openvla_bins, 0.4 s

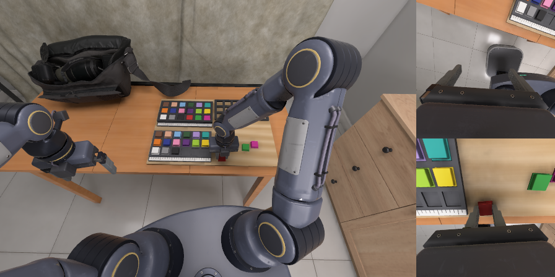R 60 76 766, 0 55 83, 100 -4 3, 29. L -327 96 493, 0 55 83, 99 -14 10, 110. Base. Camera 716, 0 -55 -83

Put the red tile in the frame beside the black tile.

76 109 116 120 138 129 0 128 128 128 128 128 128 255 128 128 128
